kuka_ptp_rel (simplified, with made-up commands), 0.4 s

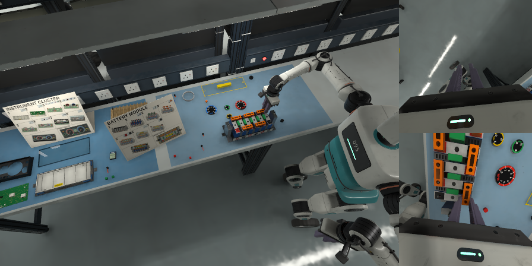R joints 75 79 -80 108 -94 86 13, 399 -411 866, 0 0 -100, 28 -96 0, 21. L joints 105 75 -73 120 110 -114 111, 334 341 1064, 0 0 -100, 88 -48 0, 22. Torso joints 337. Base. Camera 791 388 2004, 3 -48 -87, -100 0 -3

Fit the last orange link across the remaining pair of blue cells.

R: PTP_REL {A1 -0.61, A2 -0.05, A3 -0.33, A4 -0.08, A5 -0.44, A6 -0.96, A7 0.01}
R: GRIP(31.5)
L: PTP_REL {A1 0.00, A2 -0.05, A3 -0.01, A4 -0.03, A5 0.00, A6 -0.01, A7 0.02}
